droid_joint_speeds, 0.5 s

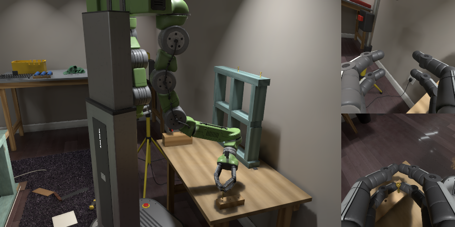R joints 29 -15 20 69 89 129 -15, 163 -441 98, -69 -40 -61, -50 87 0, 0, tips 19 -5 147, 18 7 147, -18 9 146, -18 -9 146. L joints 82 -52 28 81 -93 71 144, 317 375 213, 90 43 -6, 42 -84 33, 46, tips 18 31 147, 18 -31 146, -18 -31 146, -18 31 147. Torso joints 688. Base. Camera -623 -1039 743, 60 73 -31, 77 -64 1

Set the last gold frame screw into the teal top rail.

[-0.63, -0.35, 0.40, 0.30, -0.34, 0.42, -0.54, 1.00, 0.000, 0.000, 0.000, 0.000, 0.000, 0.000, 0.000, 0.000, 0.000, 0.000, 0.000, 0.000, 0.00, 0.00, 0.00, 0.00, 0.00, 0.00, 0.00, 0.63, 0.000, 0.000, 0.000, 0.000, 0.000, 0.000, 0.000, 0.000, 0.000, 0.000, 0.000, 0.000, 0.000, 0.000, 0.000, 0.000]
